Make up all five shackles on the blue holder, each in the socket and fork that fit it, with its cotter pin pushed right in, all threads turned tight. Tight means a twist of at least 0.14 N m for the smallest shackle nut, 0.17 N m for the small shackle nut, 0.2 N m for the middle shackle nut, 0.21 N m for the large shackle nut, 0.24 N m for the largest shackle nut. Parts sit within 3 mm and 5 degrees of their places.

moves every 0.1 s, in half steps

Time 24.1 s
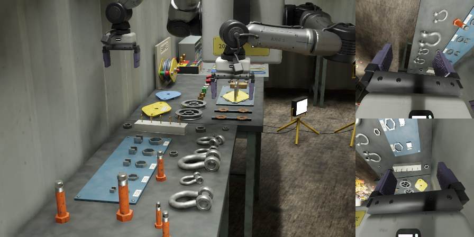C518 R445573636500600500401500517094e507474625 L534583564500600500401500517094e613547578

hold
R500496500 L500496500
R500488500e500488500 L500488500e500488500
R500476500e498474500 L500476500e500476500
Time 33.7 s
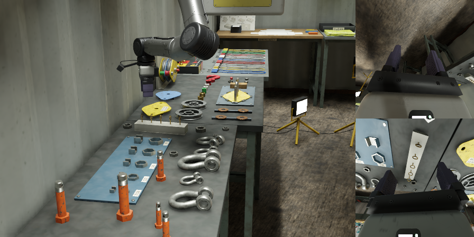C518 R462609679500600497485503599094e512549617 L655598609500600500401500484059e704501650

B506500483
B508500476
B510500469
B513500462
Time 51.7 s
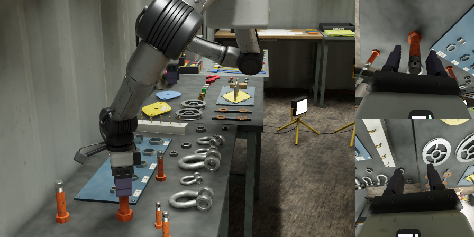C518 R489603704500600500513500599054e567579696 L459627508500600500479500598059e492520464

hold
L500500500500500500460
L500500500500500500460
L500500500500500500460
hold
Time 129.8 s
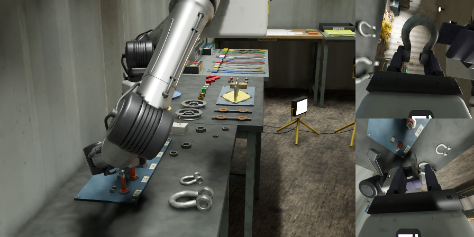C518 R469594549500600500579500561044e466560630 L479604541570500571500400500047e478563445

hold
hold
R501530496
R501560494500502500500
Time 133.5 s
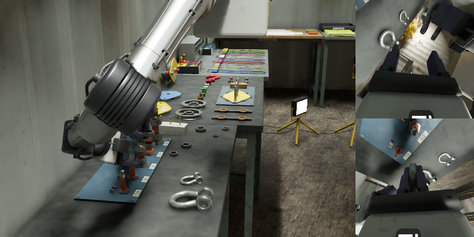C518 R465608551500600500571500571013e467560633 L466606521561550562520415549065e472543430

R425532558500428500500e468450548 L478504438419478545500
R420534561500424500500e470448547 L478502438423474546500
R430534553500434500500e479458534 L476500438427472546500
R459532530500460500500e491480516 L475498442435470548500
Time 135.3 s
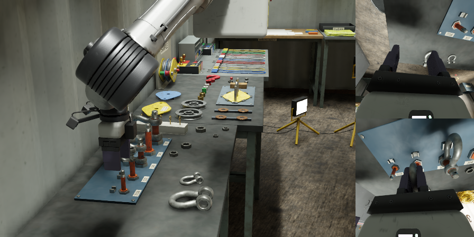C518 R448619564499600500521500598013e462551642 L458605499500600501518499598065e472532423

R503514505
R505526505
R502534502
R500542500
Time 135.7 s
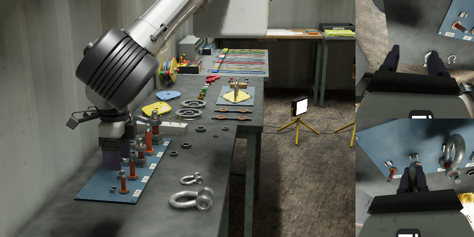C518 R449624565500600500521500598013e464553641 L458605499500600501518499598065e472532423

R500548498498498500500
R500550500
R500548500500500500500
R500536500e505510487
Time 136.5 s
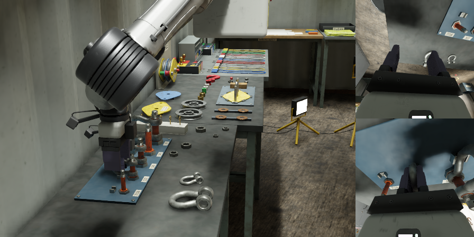C518 R448638565500600500520500598013e467558637 L458605499500600501518499598065e472532423

hold
R500498500500500500522
hold
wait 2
R500500500
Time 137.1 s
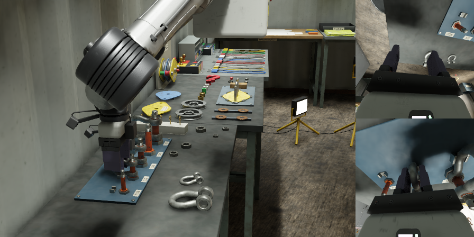C518 R448638565499600500520501598023e467558637 L458605499500600501518499598065e472532423

hold
hold
hold
R500484500 L505502507500500500505
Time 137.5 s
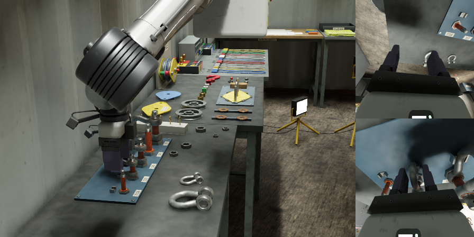C518 R448638565500600500520500598035e467558637 L458605499500600501517499598065e472532423

R500456500 L515506517500498500500
R502428511500502500506 L535514540500492500500
R509412526500508500500e486462548 L557524563500488500500
R522416553500516500500 L571532582500484500500
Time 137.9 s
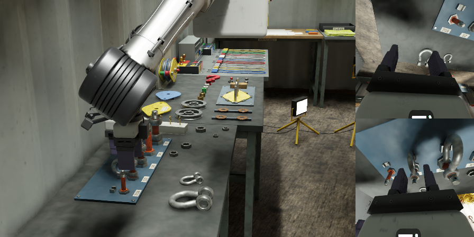C518 R450622568499600499524501597041e465553644 L467609509500600501511499599070e471541428

R532434582500526498500 L577534591500484500500
R544452603500534498500 L583534595500482500500
R546458614500538500500e557472612 L585534595500482500500
R548460616500538500500e565464611 L583536595500482500500
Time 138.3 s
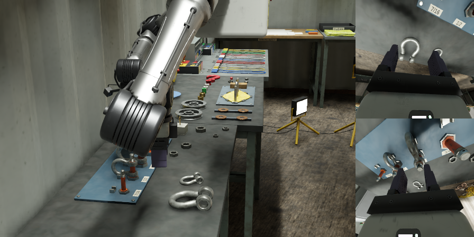C518 R458611589499600499547501588041e473547665 L484616529500600500498500600070e475562445

R546460616500538498500e574460609 L582536596500482500500
R548460614500538498500e583458603 L583534595500482500500
R547460612502538498500e589450596 L581532592500482500500e549566598
R542464605502534500500e589446584 L575530585500484500500e549550590
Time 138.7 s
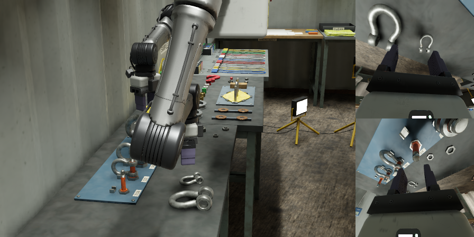C518 R468603613500600500569500572041e490538687 L501623549500600500485500599070e485578466

R535470587500528500500 L565526572500488500500e548538575
R528478563500522500500 L548520553500490500500e538526555
R518486542500514498500 L530514533
R508492522500508500500 L515506517500496500500
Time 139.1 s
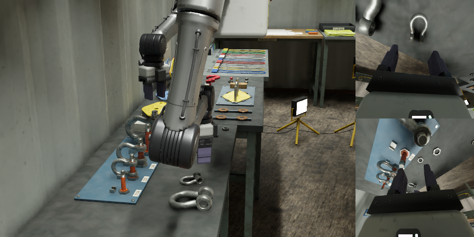C518 R474598626500600500579500562041e504529698 L510627559499600500479500598070e493584479

hold
L502500500
R500500500
hold
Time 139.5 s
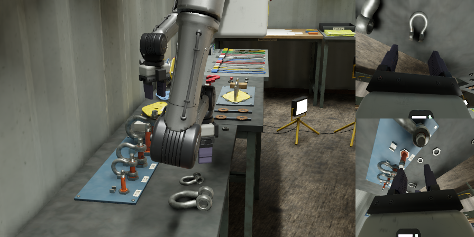C518 R474598626499600500579501561041e505528698 L511627559500600500478500598070e494585480

hold
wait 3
R498502500
hold
hold
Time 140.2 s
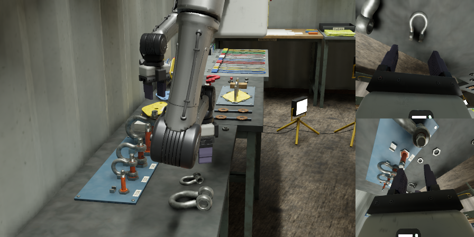C518 R474599626500600500579500561041e505529698 L511627559500600500478500598070e493585480

hold
L498528502
L495556503500498500500
L496572501
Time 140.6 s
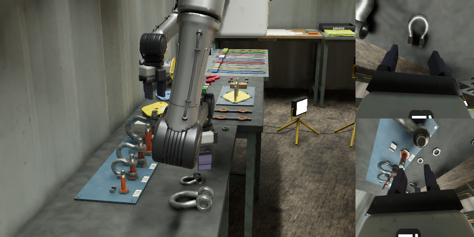C518 R474599626500600500579500561041e505529698 L510635560500600500477500597070e494585480

L498570502e502502502
L498556500
L500538500
L502520500
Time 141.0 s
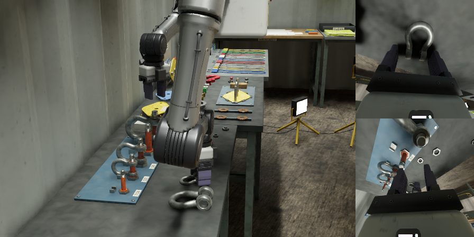C518 R474598626500600500579500561041e505529698 L510646560500600500477500597070e495585481

hold
hold
L500500500500500500460
L500500500500500500460
L500500500500500500460
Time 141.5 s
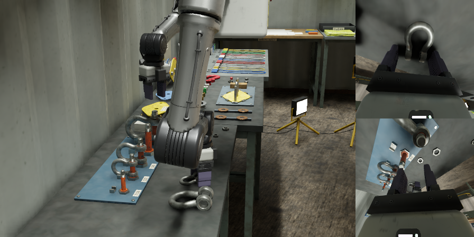C518 R474598626500600500579500561041e505529698 L510646560500600500477500597070e495586481

hold
L500500500500500500460
L500500500500500500460
L500500500500500500460
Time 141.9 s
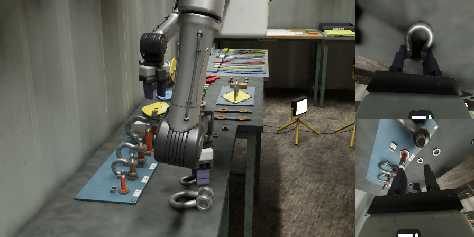C518 R474599626500600500579500561041e505529698 L510646560500600500477500597040e495586481

L500500500500500500460
hold
hold
L484472491504502499500
L463444480509504498500
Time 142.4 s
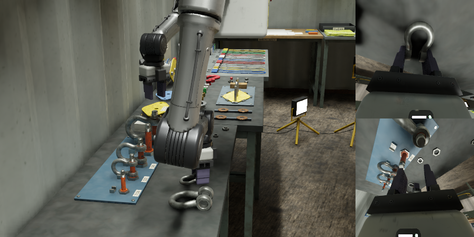C518 R474599626500600500579500561041e505529698 L509644559500600501478499597040e494585479

L430426463513506497500e444468435
R500500498 L410422453518508493500e427452418
R497500483 L399420447520512494500e425440409
R498500459 L403422447522514492500e433432409
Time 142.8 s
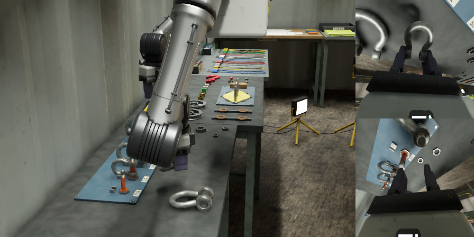C518 R473598625499600500579501561041e504529698 L492628550504599513483488598040e481576463

R498500422 L419434457529518488500e442426413
R495500393 L439446469537526479500
R494500378 L469464483546536473500
R495500376e414564401 L490476498557542469500
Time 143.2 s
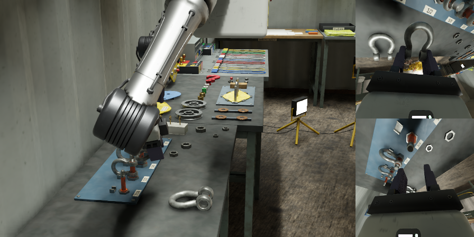C518 R472598605499600500579501561041e490541684 L479616543523591536498464593040e470561447

R497500385e425554399 L501486504561540472500
R497500395e438544404 L501486504558534475500
R497500403 L504488503558530477500
R495500403 L504488503559526479500e527516497
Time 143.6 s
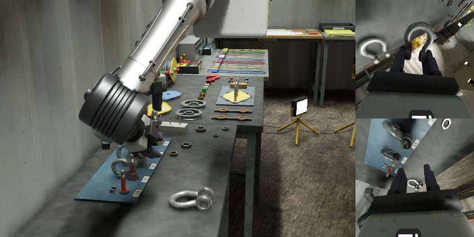C518 R472599582500600500579500561041e476552664 L479613544551563559510428568040e467554442

R496500401 L503486505563522482500e558544506
R498500402 L505484505567520481500e568558518
R497500405 L504482503573518482500e558554528
R496500418 L500480500568512485500
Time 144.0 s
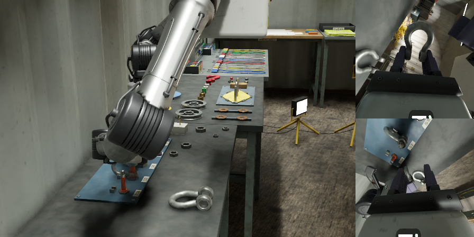C518 R471599564500600500579500561041e468558643 L479611545565528570506406532040e479564445

R498500440 L500486500551506490500
R499500467 L500492500530504494500
R498500487 L502496502515502497500
hold
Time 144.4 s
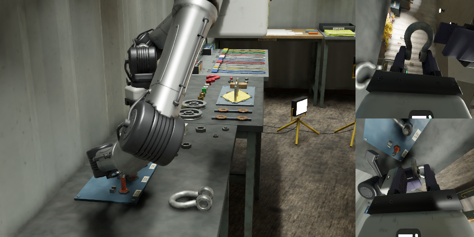C518 R470599553500600500579500561041e467559634 L479608544569500572500400499040e483569449

hold
hold
hold
hold
R500530498
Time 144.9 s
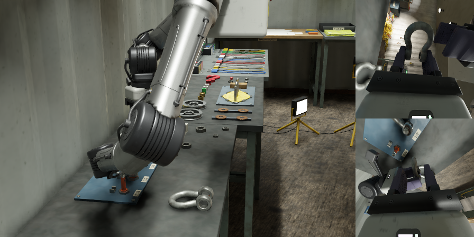C518 R470599553499600500579501561041e467559634 L480608545569499572500400499040e483569449

R499558496e511512496
R501562496502500498500
R498546498
R500526500
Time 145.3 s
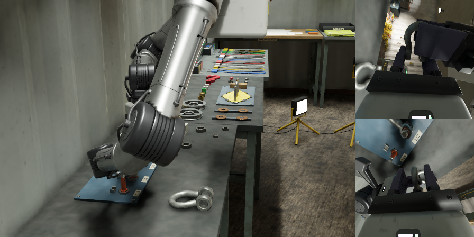C518 R470611552500600501579499561041e469562633 L480608545569499572500400499040e483569449

hold
hold
R500498500500500502460
hold
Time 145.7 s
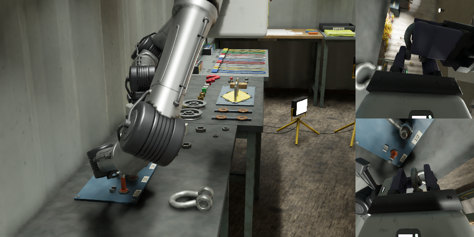C518 R471611552500600501579500561041e470562633 L480608545569499572500400499040e483569449

hold
hold
hold
hold
